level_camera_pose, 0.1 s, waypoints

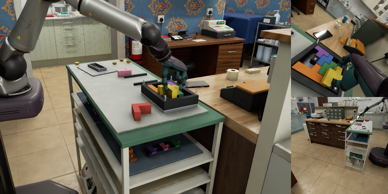R 111 341 904, 0 100 2, 90 -1 44, 41, tips 15 19 125, 23 75 125, 6 75 125, -11 43 56, -22 42 51. Base. Camera 1294, 1 40 92, 100 -2 0
R528585476500600502590499544041t500500500i500500500m500500500r500500500l500500500 B500500500

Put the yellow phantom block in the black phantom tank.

R528586476500600501590499544026t502530492i499485497m500486496l501499500
